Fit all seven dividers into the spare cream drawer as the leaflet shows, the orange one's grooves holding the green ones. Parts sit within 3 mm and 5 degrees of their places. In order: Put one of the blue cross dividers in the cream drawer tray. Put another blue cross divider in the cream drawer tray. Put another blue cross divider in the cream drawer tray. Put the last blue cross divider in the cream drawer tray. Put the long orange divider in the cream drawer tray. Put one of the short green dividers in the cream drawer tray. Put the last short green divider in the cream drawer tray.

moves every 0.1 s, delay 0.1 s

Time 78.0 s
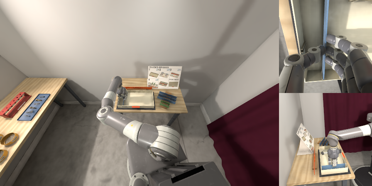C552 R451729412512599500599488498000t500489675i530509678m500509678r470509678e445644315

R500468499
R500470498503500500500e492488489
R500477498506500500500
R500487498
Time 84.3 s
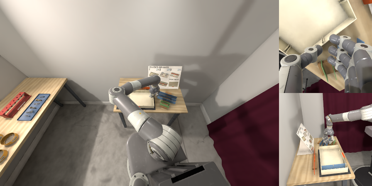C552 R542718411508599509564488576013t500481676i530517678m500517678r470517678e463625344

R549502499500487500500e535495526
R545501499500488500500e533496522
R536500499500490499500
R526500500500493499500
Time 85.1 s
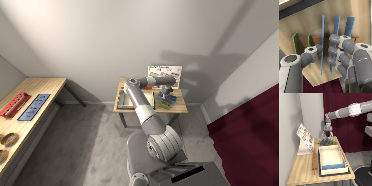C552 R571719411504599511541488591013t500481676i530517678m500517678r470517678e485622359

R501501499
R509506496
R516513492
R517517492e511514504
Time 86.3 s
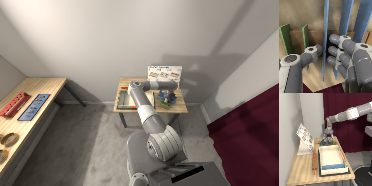C552 R580732407506599511541487590013t500481676i530517678m500517678r470517678e491630361

hold
Rt500506499i500495500m500494499r500496500
hold
Rt500505500m500494500r500496500
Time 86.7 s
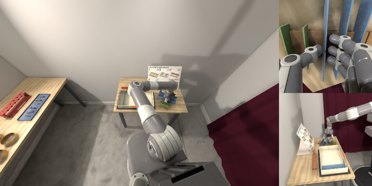C552 R580732407506599511541487590011t500482676i530517678m500516678r470516678e491630361

Rt500504500i500495500m500496500r500496500
Rt500504500i500495500m500496500r500496500
Rt500499500i500495500m500499500r500496500
Rt500499500i500499500r500495500
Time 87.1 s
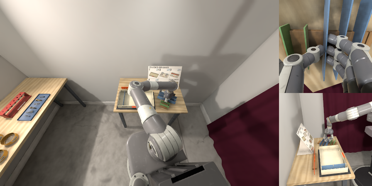C552 R580732407506599511541487590000t500487676i530511678m500510678r470511678e491630361

Rt500507497i500497498m500496498r500498499
Rt500516493i500494497m500492497r500495497
Rt500522489i500490495m500489495r500493496
Rr500491496
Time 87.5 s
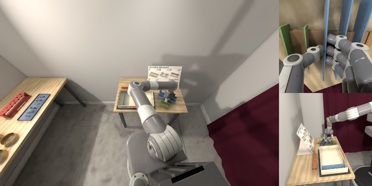C552 R580732407506599511541487590000t500487676i530509678m500509678r470509678e491630361

Rt500519490
R500495500t500519491
R500485500
R497473500501501500500e493483499
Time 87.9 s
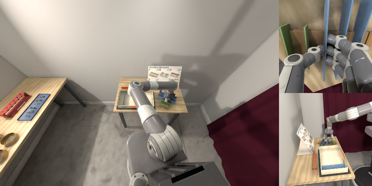C552 R580731407506599511541487590000t500489675i530509677m500509678r470509677e491630361

R488463501500503500500e485480495
R476462501500507501500
R462473502500512501500
R452486502500514501500e460497477
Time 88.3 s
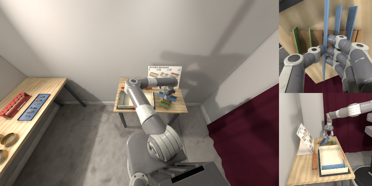C552 R574717407506599512546486588000t500489675i530509677m500509678r470509677e484621359

R448493503500515501500e460505474
R448497502499515501500e463505473
R448497503500515501500e467505473
R448498502500515501500e468506471
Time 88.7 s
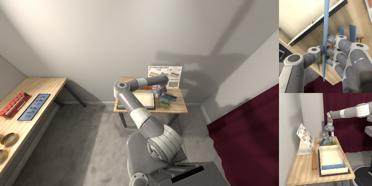C552 R552712408507599511565487575000t500489675i530509677m500509678r470509677e467621347

R447498502500515501500e470506470
R447498503501515501500e474506471
R448499503501516501500e476509470
R448501502500516501500e480511472
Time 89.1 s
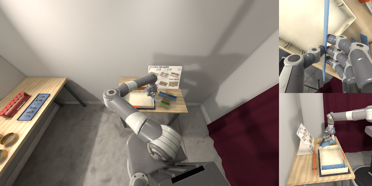C552 R528711409509599510581487558000t500489675i530509677m500509678r470509677e453624334

R448504502500515501500
R448504503501515501500
R447504503501515501500e488512478
R448504503501515500500e490512480
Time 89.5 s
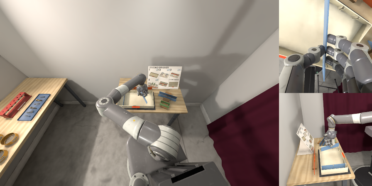C552 R505713410511599508592487536000t500489675i530509677m500509678r470509677e445629322

R448504503501515500500e492512482
R449504502501515501500e495511487
R453504502501514501500e497511490
R458504502501512501500
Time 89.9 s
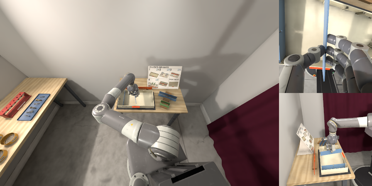C552 R482714411513599507598487514000t500489675i530509677m500509678r470509677e442634314

R467503502501510501500
R477501501500507501500
R490501500
R498500500
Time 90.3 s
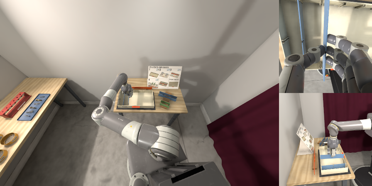C552 R466715412513599506599487498000t500489675i530509677m500509678r470509677e441637311

hold
hold
R500504500
R500508500500501500500
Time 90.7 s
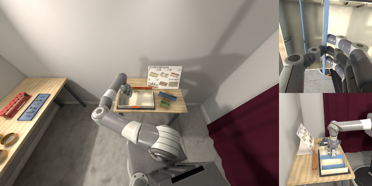C552 R466715412513599505599487498000t500489675i530509677m500509678r470509677e441637311

R500509500
R500508501
R501507500
R501505499
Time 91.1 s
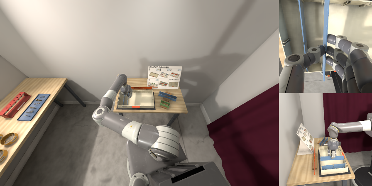C552 R466719412513599505599487497000t500489675i530509677m500509678r470509677e442639312

R500504499e501507497
R500503499e501506498
R500503499499500500500
R500503500498500500500
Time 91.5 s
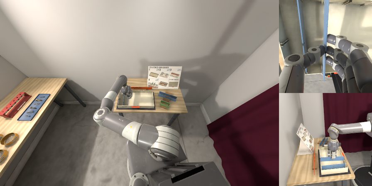C552 R466721412513599505599487497000t500489675i530509677m500509678r470509677e442641311

R500503501498500500500
R500504501498500500500
R500505501497500500500
R500505502497500500500
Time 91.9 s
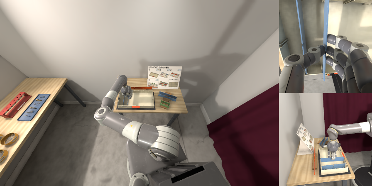C552 R466723412513599502599487498000t500489675i530509677m500509678r470509677e443641313

hold
R500501500
hold
hold
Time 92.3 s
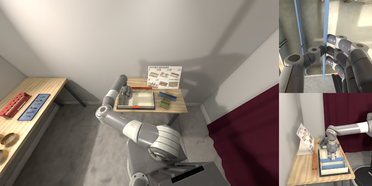C552 R466724412513599500599487498000t500489675i530509677m500509678r470509677e444641316

R500505501
R500510500m500489495r500490495
R500513500
R500512500
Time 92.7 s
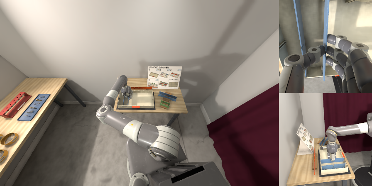C552 R466727412513599500599487498000t500489675i530509677m500509678r470509677e445642316

R500509500
R500507500
R500505500
R500504500
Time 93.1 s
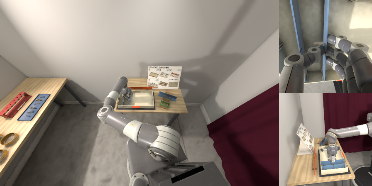C552 R466731412513599500599487498000t500489675i530509677m500509678r470509677e446644316

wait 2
Rt500509496i500496498m500494498r500495498
R500500500t500500499i500499500m500499500r500499500
R500499500t500498500i500501500m500501500r500501500
R500498500t500497500i500503500m500503500r500503500
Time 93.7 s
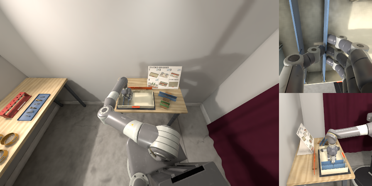C552 R466732413513599500599487498000t500487675i530510678m500510678r470510677e446645316

R500494500t500497500i500504500m500504500r500504500e499500499
R500488500t500497500i500504500m500504500r500504500e498497499
R500482500t500497500i500504500m500504500e497491499
R503478500500499500500t500497500m500503500r500502500e496486500
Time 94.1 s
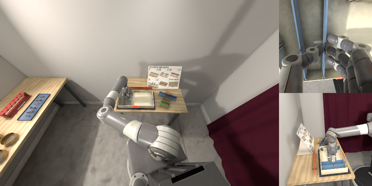C552 R466728412513599500599487498006t500484675i530514678m500514678r470514677e445644316

R521478501500493500500i500502500r500502500e497485503
R540482503499487500500e500485506
R549485504499485500500m500501500e503486511
R551487504500484500500e504486512
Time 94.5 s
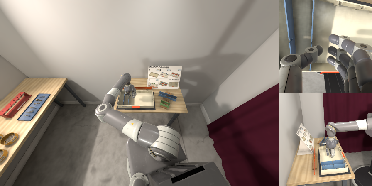C552 R478719413513599501599487511011t500482675i530516678m500516678r470516678e444637317

R552491503500484499500e507488516
R553495503500484499500e510491519
R554499503500484500500e512493520
R554501504500484500500e515493523
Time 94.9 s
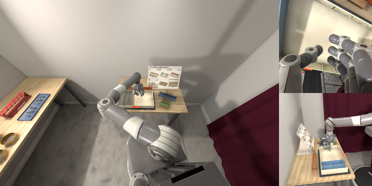C552 R501716415512599505593487535011t500482675i530516678m500516678r470516678e447632324

R553502504500484499500e517494524
R553502503500484499500e520494526
R553501504500484500500e523494527
R554502503500485500500e526494528
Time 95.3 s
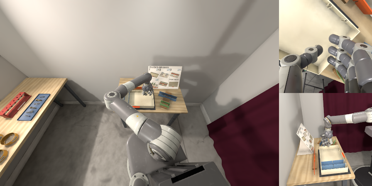C552 R525716417510599507581487557011t500482675i530516678m500516678r470516678e455628335

R554503503500484499500e528495527
R553502503500484499500e532495528
R553502504501484500500e535494528
R552502504501484500500e535495525
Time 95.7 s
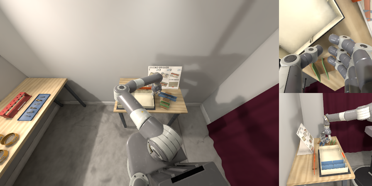C552 R549718418508599509564487575011t500482675i530516678m500516678r470516678e468626348

R550501503500485500500e537497523
R545501503500487500500
R537502502501489499500
R527501502501492499500
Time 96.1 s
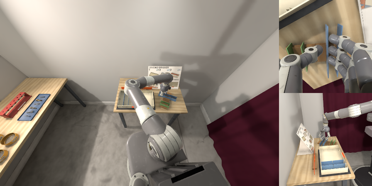C552 R570719420506599511546488588011t500482675i530516678m500516678r470516678e485624359

R514500501500496500500
hold
hold
hold
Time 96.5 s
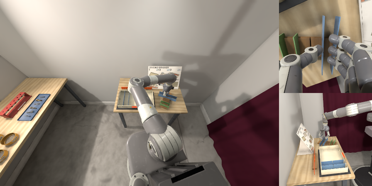C552 R575719420505599512541487590012t500482675i530516678m500516678r470516678e492623362

R509506496
R517513492
R518517492500499500500e511513503
R514517493
